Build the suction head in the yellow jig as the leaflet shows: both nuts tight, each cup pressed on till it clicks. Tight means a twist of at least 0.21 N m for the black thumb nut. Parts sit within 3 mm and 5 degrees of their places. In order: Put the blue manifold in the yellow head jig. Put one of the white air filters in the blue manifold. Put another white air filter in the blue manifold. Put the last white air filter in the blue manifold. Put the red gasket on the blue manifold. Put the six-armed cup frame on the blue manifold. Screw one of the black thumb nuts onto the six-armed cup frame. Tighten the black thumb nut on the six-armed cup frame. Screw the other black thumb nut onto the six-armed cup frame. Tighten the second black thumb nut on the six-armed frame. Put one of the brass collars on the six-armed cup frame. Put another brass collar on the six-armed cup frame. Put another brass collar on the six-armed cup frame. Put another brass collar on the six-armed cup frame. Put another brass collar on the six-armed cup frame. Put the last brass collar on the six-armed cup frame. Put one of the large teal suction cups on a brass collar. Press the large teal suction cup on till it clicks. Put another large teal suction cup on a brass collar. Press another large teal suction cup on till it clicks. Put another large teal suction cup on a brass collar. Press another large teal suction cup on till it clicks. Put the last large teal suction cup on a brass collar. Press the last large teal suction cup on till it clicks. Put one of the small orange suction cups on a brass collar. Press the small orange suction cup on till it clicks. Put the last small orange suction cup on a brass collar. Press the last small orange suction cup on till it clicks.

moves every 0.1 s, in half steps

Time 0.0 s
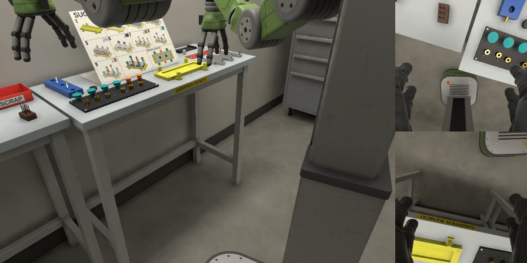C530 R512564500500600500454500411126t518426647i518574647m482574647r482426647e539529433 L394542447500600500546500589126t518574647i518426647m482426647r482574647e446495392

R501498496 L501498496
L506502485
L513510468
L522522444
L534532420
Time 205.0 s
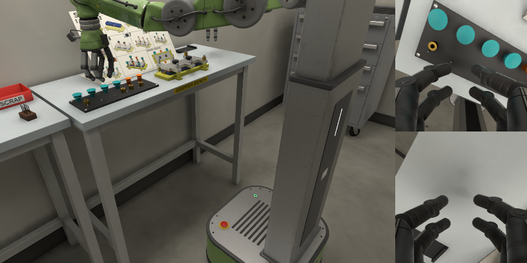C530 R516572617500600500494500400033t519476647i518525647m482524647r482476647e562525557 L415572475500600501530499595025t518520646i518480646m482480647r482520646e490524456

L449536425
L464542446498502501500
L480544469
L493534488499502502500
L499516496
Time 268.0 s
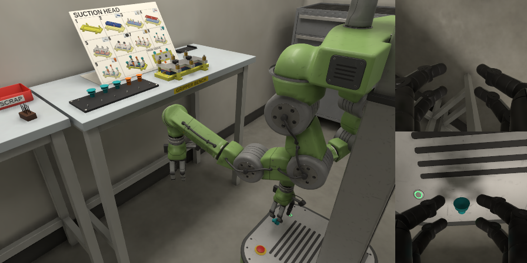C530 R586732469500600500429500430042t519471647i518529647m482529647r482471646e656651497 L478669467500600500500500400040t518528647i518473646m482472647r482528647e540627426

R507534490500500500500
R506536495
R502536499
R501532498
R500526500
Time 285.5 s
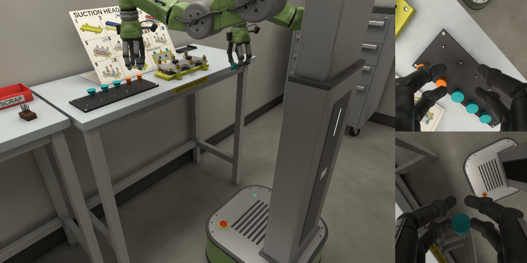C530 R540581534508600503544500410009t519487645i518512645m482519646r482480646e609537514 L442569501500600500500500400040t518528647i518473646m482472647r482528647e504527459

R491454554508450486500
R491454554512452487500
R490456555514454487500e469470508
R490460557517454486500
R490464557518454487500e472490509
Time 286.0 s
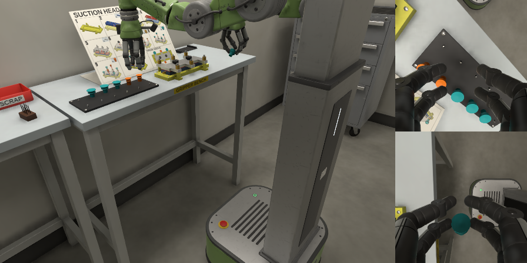C530 R537570550516597519578500437009t519487645i518512645m482519646r482480646e600527516 L442569501500600500500500400040t518528647i518473646m482472647r482528647e504527459

R490470557518454487500e477502508
R489474561522456488500e479518507 Le500500500
R486480565524456488500
R482488568528458491500
R480496569529460492500
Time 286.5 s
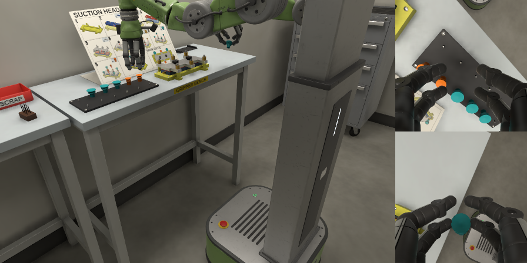C530 R533564566514590541595500468009t519487645i518512645m482519646r482480646e595530517 L442569501500600500500500400040t518528647i518473646m482472647r482528647e504527459

R477502572531462492500
R474506574535462495500
R472510575538464498500
R470512577539466501500
R468516580541468503500
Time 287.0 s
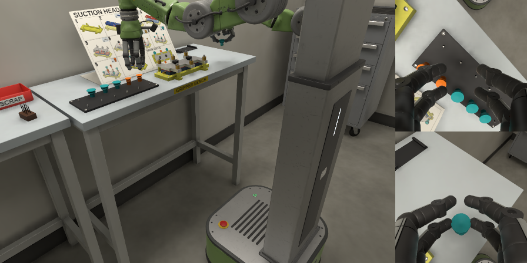C530 R526566587501573569600499500009t519487645i518512645m482519646r482480646e595539517 L442569501500600500500500400040t518528647i518473646m482472647r482528647e504527459

R466524582543470504500
R466532580542476506500
R468540574539480509500
R472548561533484509500
R478554546523488507500
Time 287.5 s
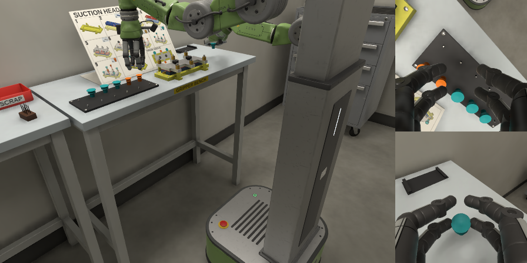C530 R516575609483544588598499520009t519487645i518512645m482519646r482480646e595547516 L442569501500600500500500400040t518528647i518473646m482472647r482528647e504527459

R486552527513494506500
R492544514
R496532505
R499520502
hold
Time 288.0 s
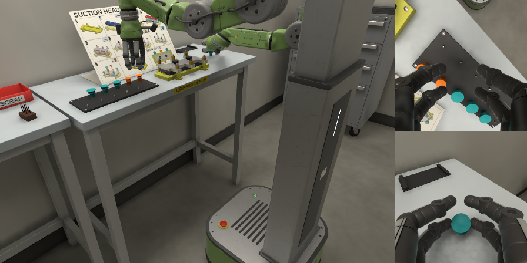C530 R514584612481540590598500521009t519487645i518512645m482519646r482480646e593550517 L442569501500600500500500400040t518528647i518473646m482472647r482528647e504527459

hold
hold
R501500498
R501504498
R502506499
R502506499
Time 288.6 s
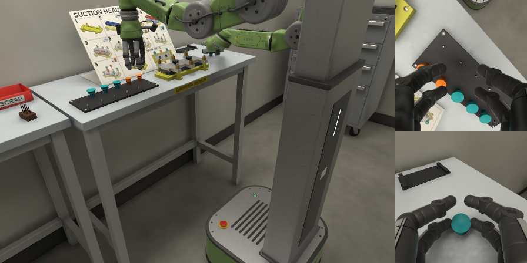C530 R514585612480540590598500521009t519487645i518512645m482519646r482480646e593551517 L442569501500600500500500400040t518528647i518473646m482472647r482528647e504527459

R502504501
R500502500
R501502498
hold
R502500499
hold
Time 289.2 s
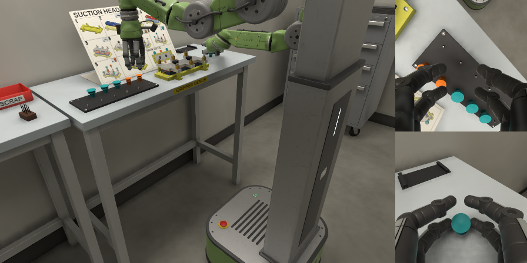C530 R514586612480540590598500521009t519487645i518512645m482519646r482480646e593551517 L442569500500600500500500400040t518528647i518473646m482472647r482528647e504527459

hold
Rt500499500i500502500m500495498r500505498
Rt500493501i500508501m500501499r500499499
Rt500486502i500515502m500508501r500493501
Rt500486502i500515502m500510501r500491501
Rt500490501i500511501m500510501r500492501
Rm500505500
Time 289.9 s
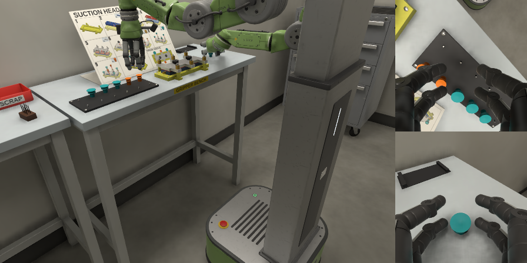C530 R514586612480540589598500521041t519471647i518528647m482528647r482471647e593551517 L442569501500600500500500400040t518528647i518473646m482472647r482528647e504527459

Rr500498500
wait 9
R502490499
R502478499496500499500
R502466501488500497500
R500458500480500496500
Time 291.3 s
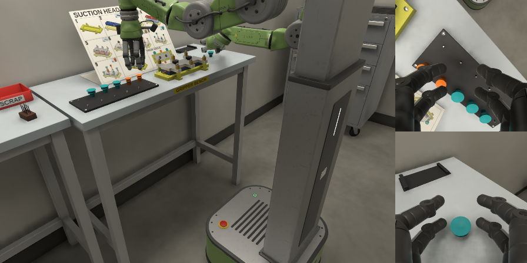C530 R514582612481543588598500521043t519470647i518530647m482529647r482470647e592549517 L442569501500600500500500400040t518528647i518473646m482472647r482528647e504527459

R500462500471502494500
R501470498461502491500
R501480496455502491500
R502486494451502490500
R502492494451502490500
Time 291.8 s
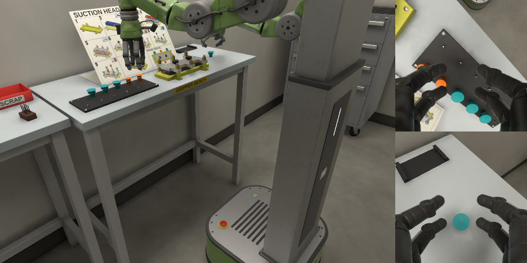C530 R514576611486572568598500520043t519470647i518530647m482529647r482470647e585543523 L442569501500600500500500400040t518528647i518473646m482472647r482528647e504527459

R502494494451502490500
R502500494449502489500
R502504494449502489500
R502508494450502492500
R502512494452502492500
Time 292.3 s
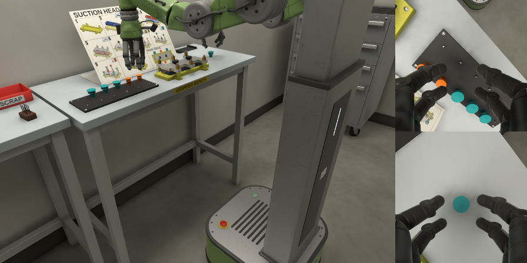C530 R515578609494595530598500519043t519470647i518530647m482529647r482470647e572534537 L442569501500600500500500400040t518528647i518473646m482472647r482528647e504527459

R504514493457502492500
R504514495464502494500
R504512495472502496500
R504508495480502496500
R501502496
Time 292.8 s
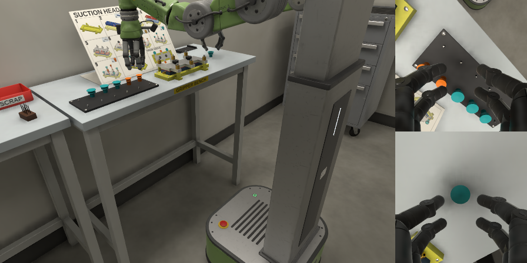C530 R515582607500600501598500517043t519470647i518530647m482529647r482470647e566527548 L442569501500600500500500400040t518528647i518473646m482472647r482528647e504527459

R501500498498500499500
hold
hold
R502508499
R500518500
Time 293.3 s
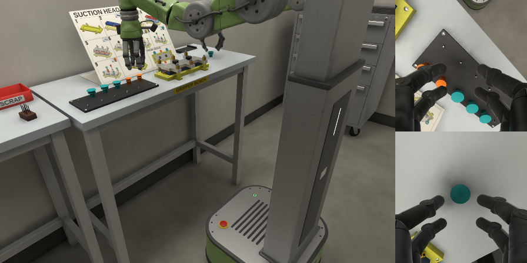C530 R515583606500600500598500517043t519470647i518530647m482529647r482470647e565527548 L442569501500600500500500400040t518528647i518473646m482472647r482528647e504527459

R500524500
R500522500
R502520499
R502512499
R502506499
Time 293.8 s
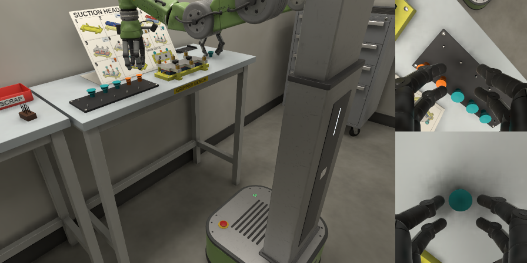C530 R515588607500600500598500517043t519470647i518530647m482529647r482470647e565530548 L442569501500600500500500400040t518528647i518473646m482472647r482528647e504527459

hold
hold
hold
Rt500506500i500494500m500494500r500506500 L484498504500514500500t500501500i500499500m500499500r500501500
Rt500512500i500489500m500489500r500512500 L467498507500532500500
Rt500513500i500488500m500488500r500512500 L451500511500554500500
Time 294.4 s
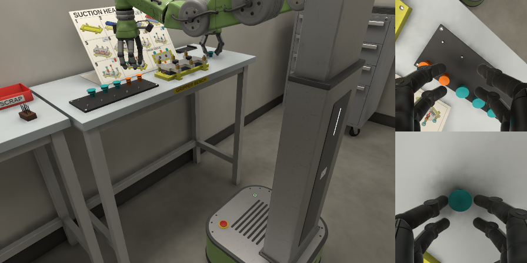C530 R515588607500600500598500517029t519478647i518523647m482523647r482477647e565530548 L438569502500600500485500401041t518529647i518472646m482472647r482528647e501526461

Rt500505498i500493498m500493498r500507498 L442502512500572500500i500499500r500501500
Rt500515493i500477490m500479491r500521491 L437504515499586502500
Rt500526486i500462479m500466481r500534480 L437510515501592502500
Rt500532483i500457474m500464477r500536477 L446524514501588502500
Rt500531483m500474482r500527482 L460536509502578501500
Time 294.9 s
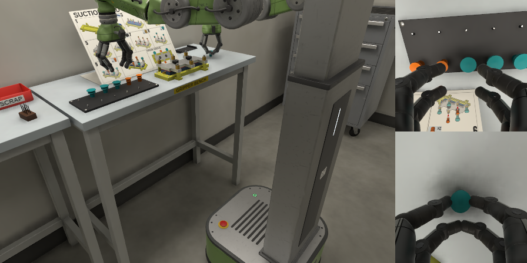C530 R515588607500600500598500517018t519483645i518517644m482505640r482495640e565530548 L422573506501600500421500439042t518529647i518471646m482471647r482529647e489521467

Rt500531484i500459476m500473483r500527483 L477540506501560502500
R502496499t500528485i500461477m500475484r500526484 L491536502501542502500
R502480499t500526487i500464480m500476486r500524486 L500522500501522502500
R501460496t500523488i500466482m500478487r500522487
R501440490t500522490i500469484m500480489r500520489
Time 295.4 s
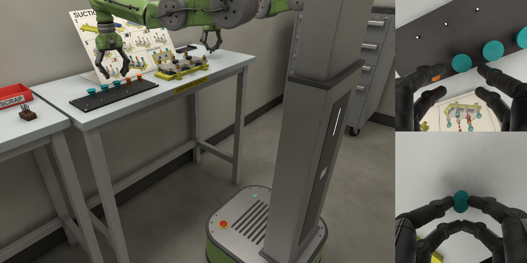C530 R515583606500600500598500517015t518485644i518516644m482505641r482495641e565528548 L420580506500600500408500461042t518529647i518471646m482471647r482529647e486522468

R499430481t500520491i500470486m500482490r500518490
R495434467t500519492i500472487m500483491r500517491
R492442454t500519492i500473488m500485492r500515492
R491454437t500518492i500475488m500486493r500514493
R489464424t500517493i500476490m500488494r500512494
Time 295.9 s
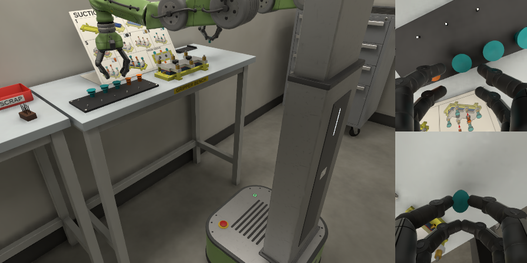C530 R513568595500600501599500517016t518484645i518516645m482505641r482495641e567523543 L420580506500600500408500461042t518529647i518471646m482471647r482529647e487522468

R484476406t500516493i500478490m500489494r500511494
R482484391t500515494i500479491m500490495r500510495
R481492378t500514494i500480492m500492496r500508496
R480500375i500481492
R481506384t500513495m500493497r500507497
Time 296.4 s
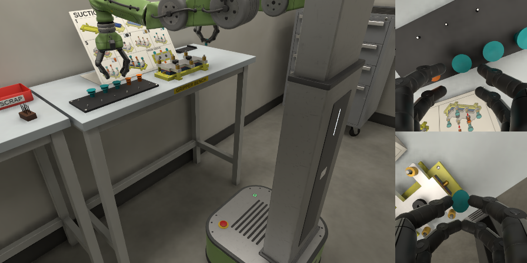C530 R508565566500600501598500517017t518483646i518517645m482506641r482494642e572524530 L420580506500600500408500461042t518529647i518471646m482471647r482529647e486522468

R485510402i500482493
R490520433
R497528462i500483493m500494497r500506497
R500520485
R501508496t500512495i500484494m500495498r500505498
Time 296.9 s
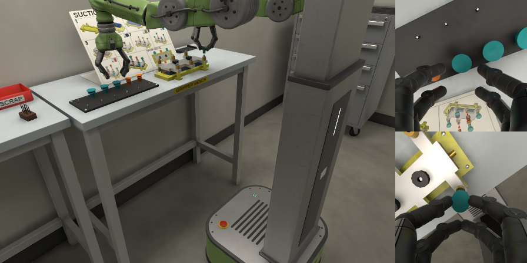C530 R506570554500600500598500517018t518483646i518517645m482506642r482494642e574527525 L419580506500600500408500461042t518529647i518471646m482471647r482529647e486522468

hold
hold
Ri499484494m500495498r500505498
Ri499485494m500496498r500504498
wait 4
R502502501
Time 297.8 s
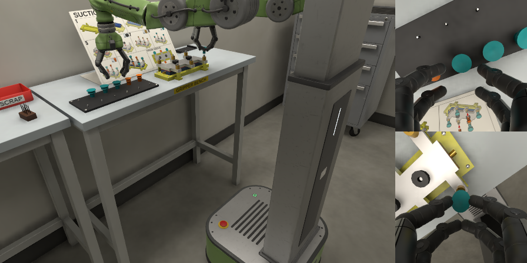C530 R506570554500600500598500517018t518483646i518517646m482506642r482494642e574528525 L419580506500600500408500461042t518529647i518471646m482471647r482529647e486522468

R502504501
R502506501i499484494m500495498r500505498
R502508499
R502510499
R502510499
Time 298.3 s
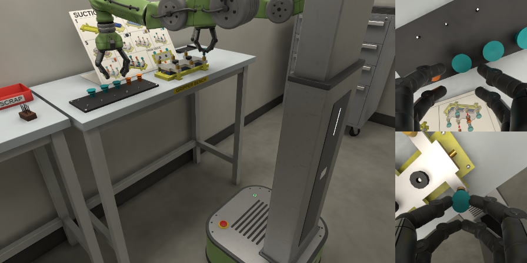C530 R505572554500600500598500517018t518483646i518517646m482506642r482494642e574529525 L420580506500600500408500461042t518529647i518471646m482471647r482529647e486522468

R502512499
R502510501i499484494
R502500501500500500500i499482493r500506497
Ri499481493m500494497
Ri499481492
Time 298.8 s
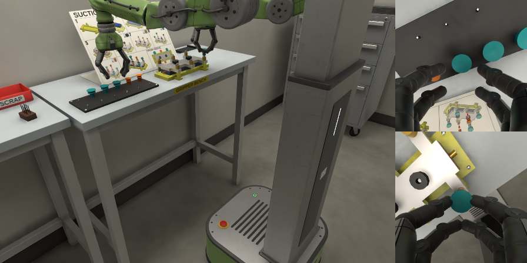C530 R505572554500600501598500517020t518482646i518519646m482506642r482494642e574529525 L419580506500600500408500461042t518529647i518471646m482471647r482529647e486522468

R502498499i499480492
Ri499480492
Ri499480492
Rt501516494i498477491m500492496r500508496
R504502499498498499500t501519492i498474489m500489494r500511494
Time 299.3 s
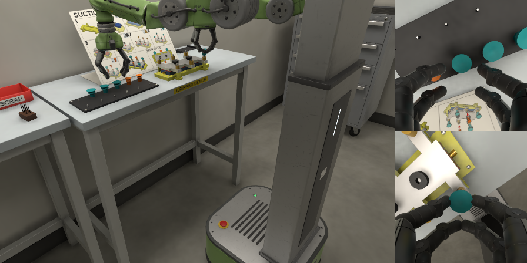C530 R505572554500600500598500517023t518481646i518520646m482506642r482494642e574529525 L420580506500600500408500461042t518529647i518471646m482471647r482529647e486522468

R504504499i498473488m500488494
R502504499500500500500i498473488
R502504499i498473488r500511494
R502504499i499473488
Ri499473488
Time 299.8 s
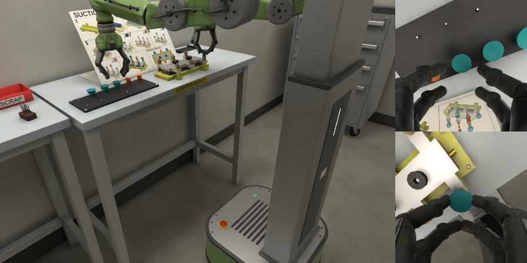C530 R506574554500600500598500518023t519481646i518520646m482506641r482494641e575530525 L419580506500600500408500461042t518529647i518471646m482471647r482529647e486522468

Ri499473488
Ri499473488
Rt499517493i499476490m500490495r500510495
Rt500507498i500490497m500496498r500504498
Rt500499500i500500501m500501500r500499500
Ri500501500
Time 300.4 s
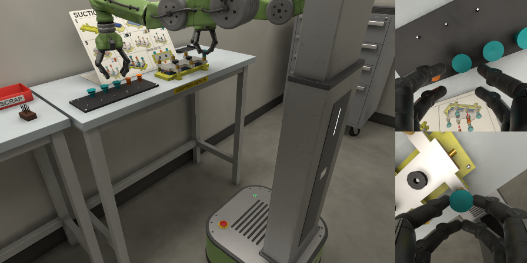C530 R506574554500600500598500518026t519479647i518522647m482507642r482493642e575530525 L420580506500600500408500461042t518529647i518471646m482471647r482529647e486522468

Rt500498500i500501500m500502500r500498500
R502500501t500498500i500501499m500502500r500498500
Rt500496500i500504500m500505501r500495501
Rt500493500i500507500m500514503r500485503
Rt500495500i500506500m500516504r500484504
Ri500503500m500514503r500486503
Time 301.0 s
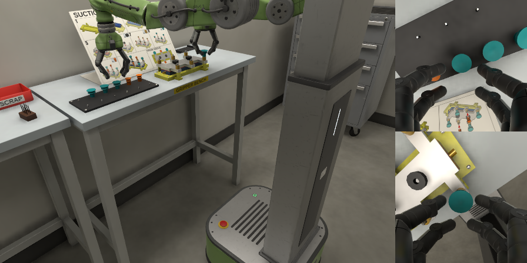C530 R506574554500600500598500518040t519472647i518528647m482518644r482481644e575530525 L419580506500600500408500461042t518529647i518471646m482471647r482529647e486522468

Rm500509502r500492502
hold
Rr500497501
R502492499
R502484499
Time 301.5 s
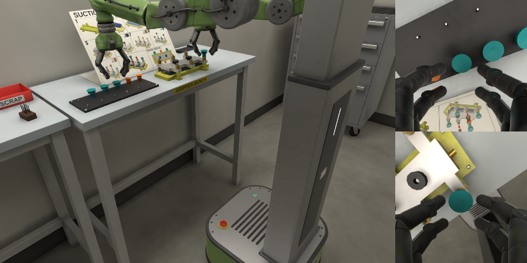C530 R506573554500600500598500518041t519472647i518529647m482527646r482473647e575529525 L419580506500600500408500461042t518529647i518471646m482471647r482529647e486522468

R498478499m500501500
R494478498
R484482497
R474492495
R474500495
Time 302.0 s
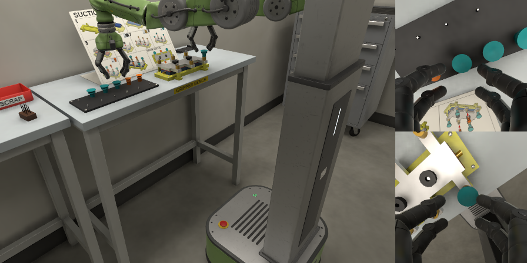C530 R502569553500600500598500518041t519472647i518529647m482528646r482472647e571527526 L420580506500600500408500461042t518529647i518471646m482471647r482529647e486522468

R483508495
R492512498
R499516498
R502518499
R502522499i500498501
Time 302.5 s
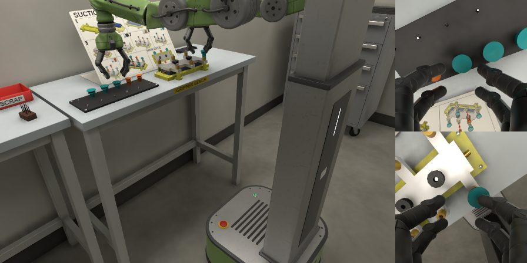C530 R499571553500600501598499518042t519472647i518530645m482528646r482472647e569528527 L420579506500600500408500461042t518529647i518471646m482471647r482529647e486522468

hold
Ri500497502
hold
Ri500496503
Ri500495503
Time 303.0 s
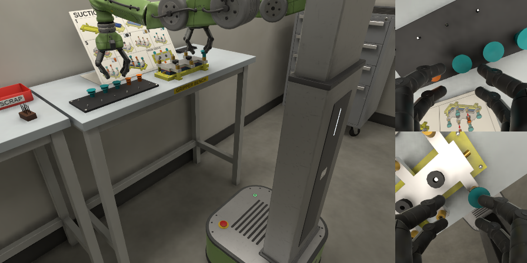C530 R499571553501600502598499517043t519472647i518530645m482528646r482472647e568528527 L420580506500600500408500461042t518529647i518471646m482471647r482529647e486522468

R504502501 L490500491500488500500
R506484502 L479500477500472500500
R515470515i500495502 L467498463500450500500
R529462529i500499500 L459498453500432500500
R553472553i500501499e524492509 L455496445500416500500e483500493
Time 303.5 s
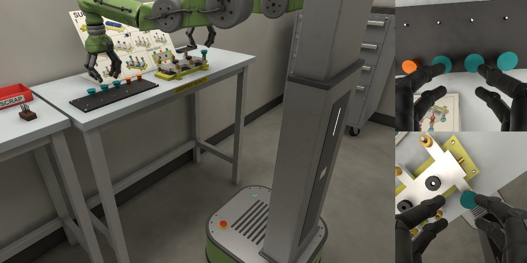C530 R503565557500600500598500518038t519472647i518525648m482528646r482472647e570525527 L412580498500600500431500428042t518529647i518471646m482471647r482529647e483523466

R574486576i500503499 L456496444500406500500
R586496591i500502499 L455496445500408500500
R588498598 L456496450499418502500
R590502601 L462500458498436501500
R590504599 L471500464499454502500
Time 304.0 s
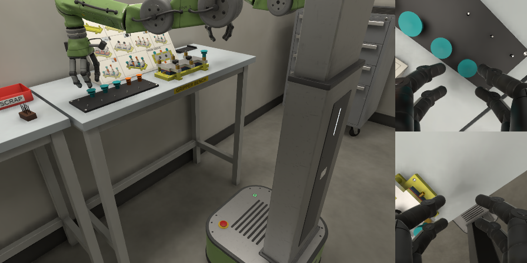C530 R524564582500600499598501518040t519472647i518527647m482528646r482472647e578524530 L400580485500600500495500400042t518529647i518471646m482471647r482529647e474523462

R583510588 L483498479499476502500
R572520575 L496498491500492500500
R550530552
R528534531
R513526514
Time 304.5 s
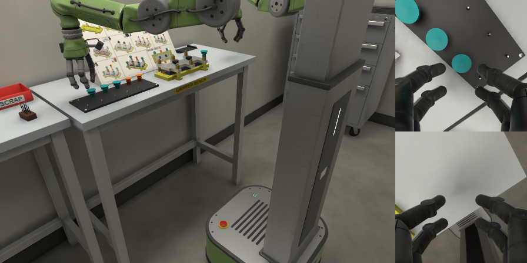C530 R538571596500600499598500518040t519472647i518528647m482528646r482472647e580525534 L399580483500600500502500400042t518529647i518471646m482471647r482529647e473523461

hold
hold
hold
L502508499
L502518499
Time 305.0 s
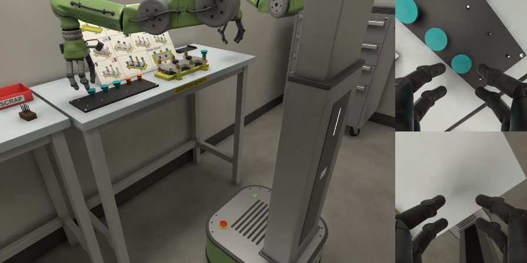C530 R538572596500600500598500518040t519472647i518528647m482528646r482472647e580526534 L399581483501600500502500400042t518529647i518471646m482471647r482529647e473523461

L500522500
L500522500
L502518499
L502514499
L502506499
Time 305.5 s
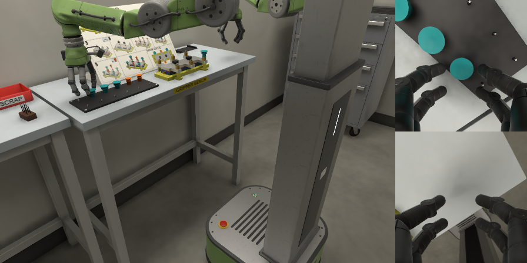C530 R538572596500600500598500518040t519472647i518528647m482528646r482472647e580526534 L399586483501600500502500400042t518529647i518471646m482471647r482529647e473526461

hold
hold
Lt500494500i500505500m500506500r500494500
Lt500489500i500511500m500512500r500489500
Lt500488500i500512500m500512500r500488500
Lt500496499i500506499m500507498r500493498
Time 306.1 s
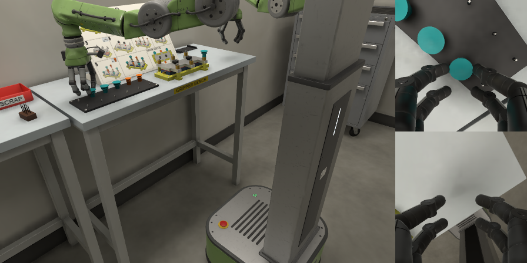C530 R538572596500600500598500518040t519472647i518528647m482528646r482472647e580526534 L399586483500600500502500400028t518521647i518477647m482480647r482520647e473526461

Lt500484493i500524490m500521490r500478490
Lt500473485i500539478m500534479r500465479
Lt500471484i500541476m500533479r500467479
Lt500469484i500542476m500526484r500475484
Lr500475484
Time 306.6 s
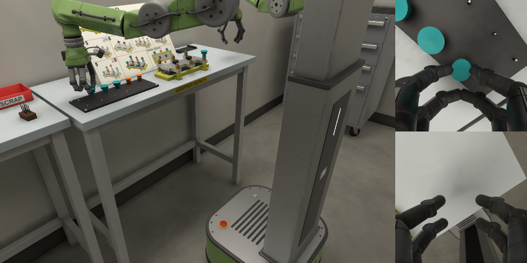C530 R538572596500600500598500518040t519472647i518528647m482528646r482472647e580526534 L399586483500600500502500400017t518516644i518483645m482495640r482505640e473526461

Lm500526484r500474484
Lt500474487i500538478m500525485r500475485
Lt500476488i500536480m500523486r500477486
Lt500478490i500533482m500521488r500479488
Lt500480491i500531484m500519489r500481490
L502486499t500481492i500529486m500517491r500483491
